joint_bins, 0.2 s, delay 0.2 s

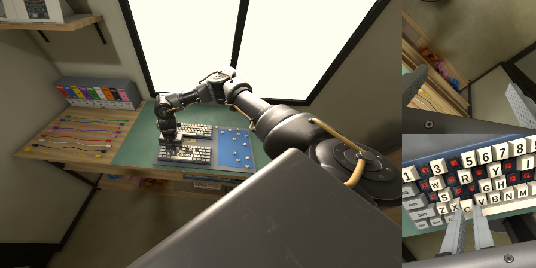R joints 84 17 -107 85 -69 4 16, 516 -124 844, -12 9 -99, -62 -79 0, 13. L joints -19 136 23 110 -69 39 135, 432 450 1195, 0 0 -100, 0 100 0, 110. Torso joints 767. Head -33 50. Camera 115 -41 1458, 54 -35 -77, -54 -84 0

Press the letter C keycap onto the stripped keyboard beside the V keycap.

128 129 128 129 128 128 128 7 128 128 128 128 128 128 128 255 128 128 128
